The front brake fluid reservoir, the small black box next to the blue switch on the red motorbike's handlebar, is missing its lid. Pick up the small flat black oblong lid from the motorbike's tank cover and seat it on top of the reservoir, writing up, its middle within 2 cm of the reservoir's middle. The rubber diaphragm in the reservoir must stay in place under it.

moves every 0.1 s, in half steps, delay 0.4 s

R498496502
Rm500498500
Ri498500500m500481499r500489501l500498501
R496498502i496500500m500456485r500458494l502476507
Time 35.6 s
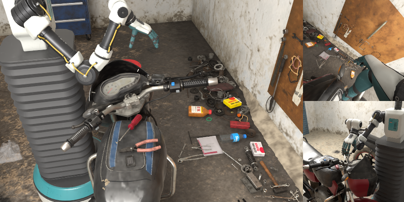C538 R490660560500600500598500518096t515488623i521606624m504606625r487607622l472604602e429672522

Ri495500500m502445462r502437467l506446496
Rm502459456r503449447l507439468
Ri498500500m502482469r502476456l505461455
Rr501496479l501489465
Rm500499494l500501484
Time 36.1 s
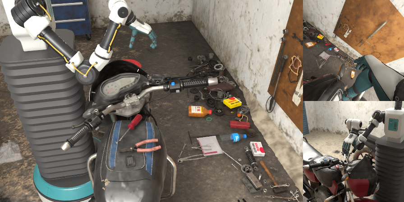C538 R490660560500600500598500518080t515488623i517606624m504561609r488563614l474577609e429672522

Rm500500495r500500498l500501494
Rr500501496l501500497
R498496504
R501498506504502500500r500500498
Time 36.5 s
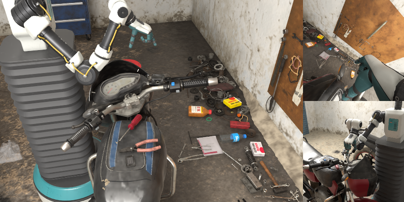C538 R490660560500600500598500518071t515488623i516605624m506544578r490539570l478539563e429672522

R503498508506502497500r500500499
R505500508508502497500
R507500511510504497500
R509500513514506497500
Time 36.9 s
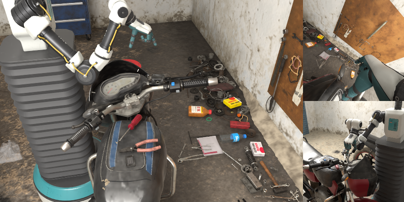C538 R490660561500600501598500517072t515488623i516605624m506544574r490540566l479539560e429673522

R510498517516506496500
R512498519518506498500
R514500521522508498500
R514500523524510498500
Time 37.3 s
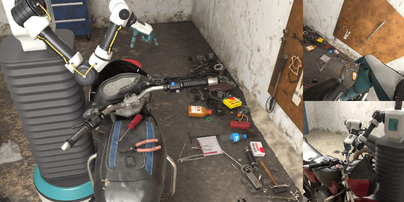C538 R492661563502600508599497514072t515488623i516605624m506544574r490540566l479539560e428673521

R514500525526510497500
R517498527530510497500
R519496526534512499500
R518494524538514498500
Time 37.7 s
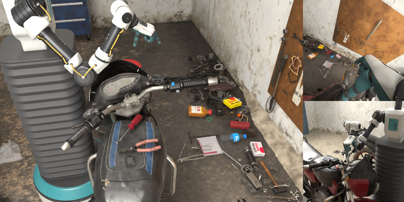C538 R495661566504598521599494509072t515488623i516605624m506544574r490540566l479539560e427674521

R518494524540514500500
R520492524544516502500
R522488524547516503500
R522486522551518505500
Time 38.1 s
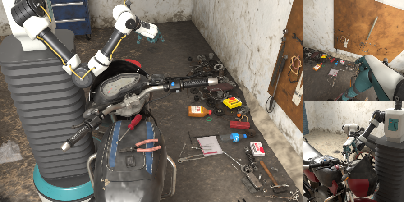C538 R499661572507591541600492500072t515488623i516605624m506544574r490540566l479539560e425675520

R522484516555520507500
R523482510557520508500
R524480504561520510500
R528478497566522514500
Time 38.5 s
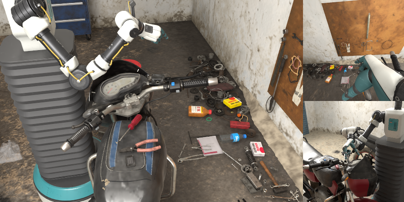C538 R504659578512573567599496486072t515488623i516605624m506544574r490540566l479539560e422677518

R529478489568524515500
R530476479570526515500
R531478467572526517500
R534482455576526517500
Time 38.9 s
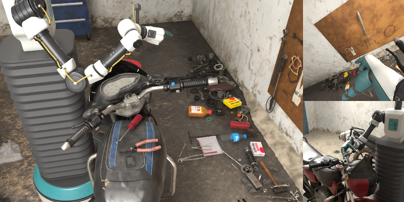C538 R510654580519541589596512474072t515488623i516605624m506544574r490540566l479539560e419678515

R534486440578528516500
R533492428580530518500
R532498414582530518500
R531506403586532516500
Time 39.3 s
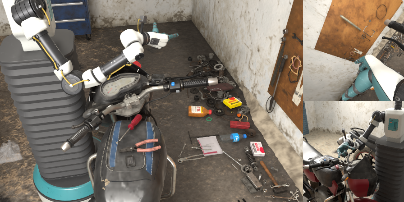C538 R519648573536490593586542471072t515488623i515605624m506544574r490540566l479539560e414680512

R527518389588534514500
R520528377588536512500
R511538366587538510500
R502548355589540505500
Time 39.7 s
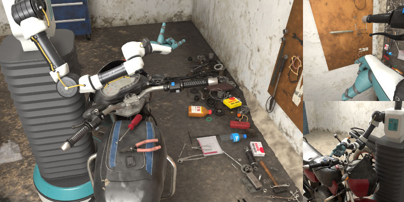C538 R527646554558448563574566486072t515488623i515605624m506544574r490540566l479539560e409682509

R494550356591542501500
R493542368592538493500
R496524396591532485500
R502504419588524479500
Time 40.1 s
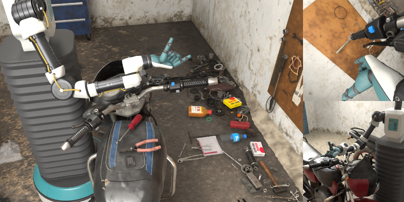C538 R530654524571430506569572511072t515488623i515605624m506544574r490540566l479539560e404683507

R504496437588520473500
R505496445585520470500
R503500451583518466500
R502504456581518464500
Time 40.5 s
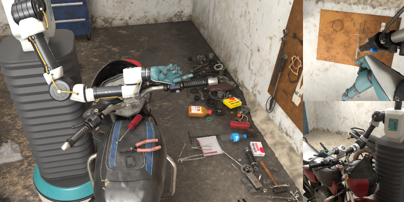C538 R529661498561440448579550535072t515488623i515605624m506544574r490540566l479539560e404683507

R500508462579518462500
R499510466576518458500
R497510470574518457500
R495512474570520455500
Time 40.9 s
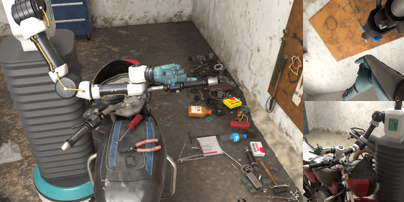C538 R529663485541471413591505541072t515488623i515605624m506544574r490540566l479539560e410682511

R496512480568522455500
R496514482566522453500
R500496502500500500500
hold
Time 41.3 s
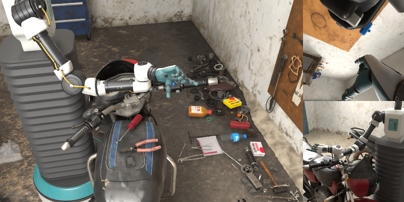C538 R529667478526511404590460519072t515488623i515605624m506544574r490540566l479539560e416680515

R500502502
hold
hold
R495482492504502498500t500502501i500498501
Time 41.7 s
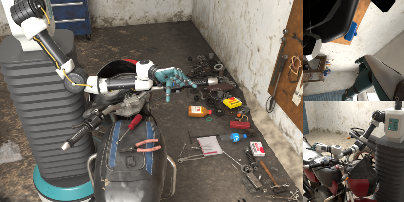C538 R528669476523520405587452511072t515488623i515606624m506544574r490540566l479539560e417680516

R490466481509504493500t500512501i500489501
R487460471519506488500i500488501
R487472465527510483500t500513501i500488499
R489484467530512481500i499493497
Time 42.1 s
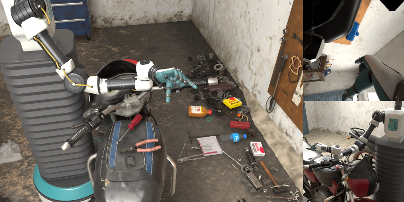C538 R528668476523521405587452510071t515488623i515605624m506544574r490540566l479539560e417680516

R491494469532512481500t500503498i500494495
R491500475532512481500t500502498i500497496
R492504477532512481500t500504494
R494508478530514481500t500506500i500495500m500500499l500500499
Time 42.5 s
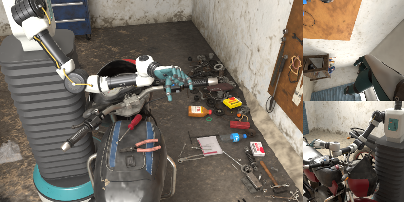C538 R526664469520535408581442496048t515503625i515589624m506544574r490540566l479539560e419678513

R494510480530514481500t500499500i499500500m501500500
R492514481530516481500t500501499i500499500m500500501
R490514481530516481500t498499496i500503499m500500501
R490514483530518479500
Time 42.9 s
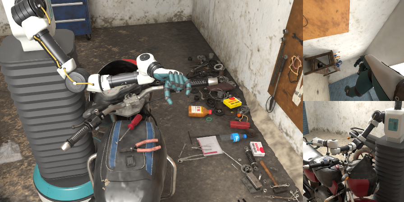C538 R525666464518552417571435475042t515507621i515585620m506544574r490540566l479539560e421676511

R490516485528518479500t500499498
R490518485528518481500
R490520485528520481500
R488520485526520481500
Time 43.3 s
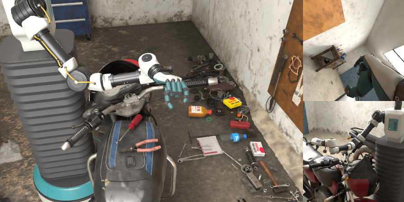C538 R524670460518567428557433452042t514507619i515586620m506544575r490540566l479539559e423674511

R487520487526522481500
R487520487526524479500
R487522489524524480500
R485522489524524482500
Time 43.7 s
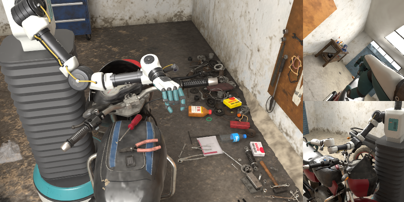C538 R522676457519578440541438433043t515507619i515587619m506544575r490540566l479539559e425672510

R483522490522524482500
R483522490522526482500
R481524490523528484500
R481524490521530484500
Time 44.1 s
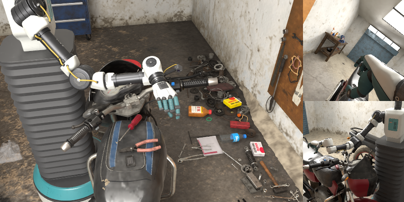C538 R520682454522585452519448417043t515507619i515587619m506544575r490540566l479539559e426671510

R479524492519530484500
R477524492519530484500
R475524492519530484500
R473526493517532484500
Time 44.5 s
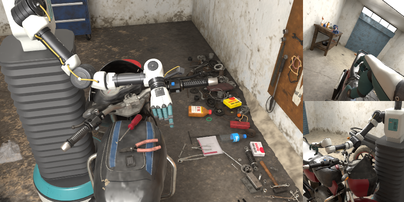C538 R517687452524589461496461408043t515507619i515587619m506544575r490540566l479539559e428669510

R473526495515534487500
R471526495515534487500
R470526497513534487500
R466526497511536489500
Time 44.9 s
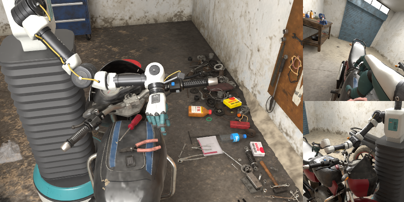C538 R512694451527590467472474408043t515507619i515587619m506544575r490540566l479539559e429668509

R466526497511536489500
R466526499509538489500
R464526498509538491500
R462524500507538493500
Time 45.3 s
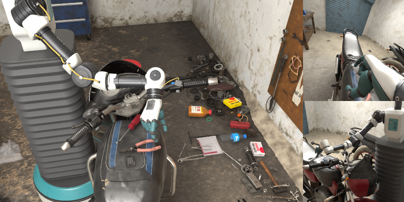C538 R507699449527591468450485414043t515507619i515587619m506544575r490540566l479539559e429667509

R458524500505538493500
R456524502504538496500
R454524502504538496500
R454522504502540498500
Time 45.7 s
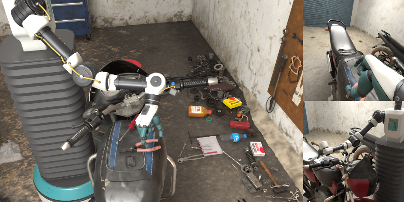C538 R499706449525591467426496433043t515507619i515587619m506544575r490540566l479539559e430666509

R452522505500540498500
R454518506498538500500
R456514504498532500500
R472506505498520500500
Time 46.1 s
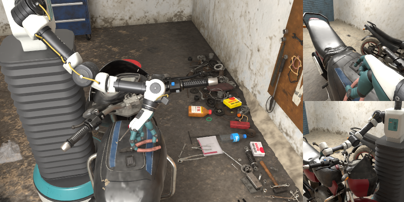C538 R490712449518591463410500456043t515507619i515587619m506544575r490540566l479539559e430666508

hold
hold
hold
hold
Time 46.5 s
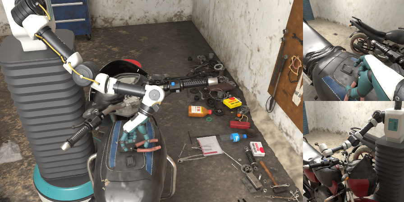C538 R483716449510591459403500476043t515507619i515587619m506544575r490540566l479539559e431666508

hold
hold
R496492502
R494492503
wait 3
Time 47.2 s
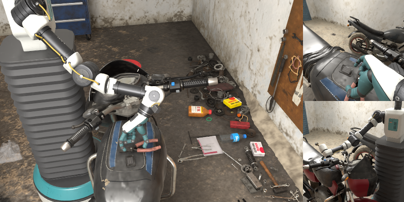C538 R482716449509591459403499477043t515507619i515587619m506544575r490540566l479539559e431666508

R493500493504496500500
R486504481508494499500
R481508474510490501500
R479512470510490501500
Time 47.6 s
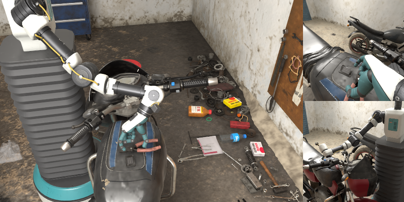C538 R482716449509591459403499477043t515507619i515587619m506544575r490540566l479539559e430666508

R479518470510490503500
R484522475508490503500
R488526483506492501500
R491526493504496502500
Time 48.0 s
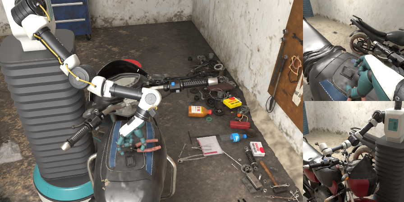C538 R479718444511593465404500471043t515507619i515587619m506544575r490540566l479539559e426667503

R494520499
R496516502
R494516503
R496516500502500502500
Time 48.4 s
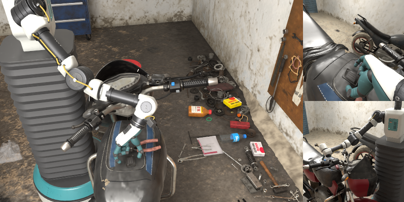C538 R477723440511595470406500466043t515507619i515587619m506544575r490540566l479539559e426667501

R496516500t499500501i499500501
hold
Rt500502498i500495495
R496520502t500505493i500495493
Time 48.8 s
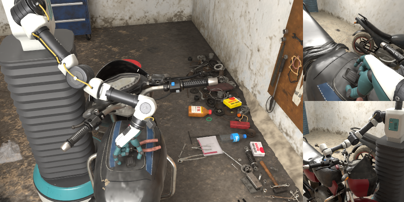C538 R477724440512595470406501466043t516507618i516586619m506544575r490540566l479539559e427666502

R496520500t500505492i500495492
R494518501t500506493i501496493
R494512501t499506494i501496495
R494510503t500505496i501495497
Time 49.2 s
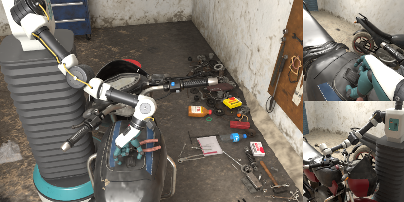C538 R477724440513595472406502466040t516508617i515583617m506544575r490540566l479539559e427665501

R494508503t500506498i501496499
Rt500505500i501495501
Rt499505500i500496501
Rt499504500i500496501
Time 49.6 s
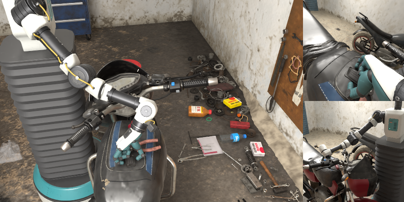C538 R478727439512595472406502466030t517515607i516578608m506544575r490540566l479539559e428665502

Rt499503500i500495500
Rt500503500
Rt499499500i500500501
Rt499502500i500498500m500500498r500501499
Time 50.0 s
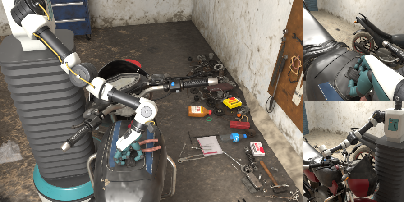C538 R478727439511595471406501466022t517520606i517572607m506544575r490540566l479539559e429664503

Rm500500497r500500497l500500498
Rt499504500i500497500m500500497
Ri500496499m500500497r500500497l501500497
R496500504t500504499i501495499m500500497r500500497
R499488506498500500500t499505499i501494499m500500497l501501498
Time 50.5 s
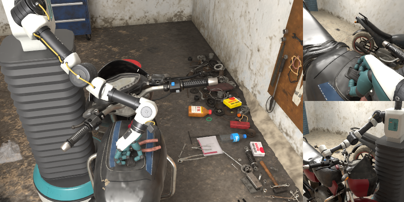C538 R478727439511595471406501466021t517521606i517570607m506544574r490540565l479539559e430664503

R503472510494498499500m500500497r500500497l500501498
R514444517488492497500m500500497l500500498
R523420526483484494500t500503499i500496499m500500497r500501498l500500498
R528412539481476492500l500501499
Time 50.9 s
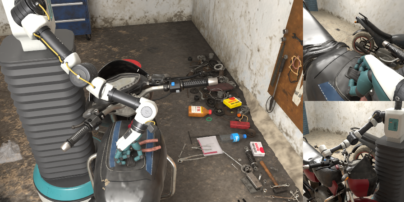C538 R478727439511595471406501466020t517522606i517570607m506544570r490540562l479539556e429664503

R529416547481472490500i501495498l500501499
R531424553483468490500t500504499m500501499r499501499l500501499
R532432557485466489500t500505498i501494497m500501498
R528438560487466489500i501493497r500501498l500501499
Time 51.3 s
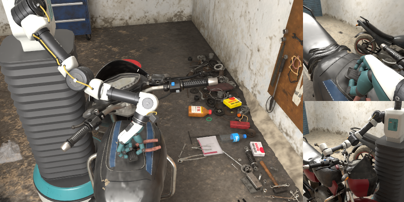C538 R482716443517592464409500459020t517522607i517570608m506544566r490540559l479540553e422670502

R526442560487466489500t500506498l500501499
R526446562489464489500m500500499r500501498l500501499
R524450564489464489500t500505498i501494498r500501499
R523452570491462489500t500503499i500496499
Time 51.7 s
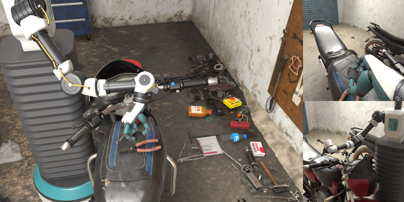C538 R489701453532586459421501439020t517522607i517570608m506545564r490541558l478541552e417676505

R521452574493462491500t500502499m500500502r500500501l501499501
R520454576495462490500r500500502
R518456583497464492500m500499503l501499502
R513458591497462494500r500500502
